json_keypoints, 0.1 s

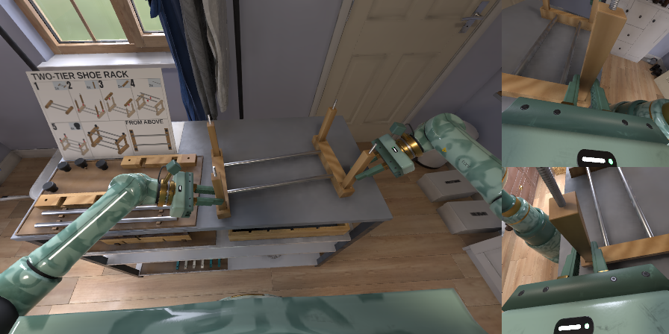R 443 -338 108, -10 76 -65, 99 13 0, 21. L 391 73 96, 11 -89 -45, -99 -12 1, 21. Base. Camera 123 -4 596, 59 -3 -81, -5 -100 0
{"right": {"points": [455.4, -428.3, 185.9, 423.0, -340.3, 108.3, 463.8, -334.9, 108.3]}, "left": {"points": [378.6, 179.5, 149.6, 370.9, 70.4, 96.1, 411.8, 75.4, 95.8]}, "base": [0.0, 0.0, 0.000]}

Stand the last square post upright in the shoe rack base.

{"right": {"points": [455.2, -428.4, 177.9, 433.2, -338.9, 100.3, 453.3, -336.3, 100.3]}, "left": {"points": [377.9, 179.5, 142.6, 380.7, 71.6, 89.1, 400.8, 74.1, 89.0]}, "base": [0.1, -0.1, 0.000]}
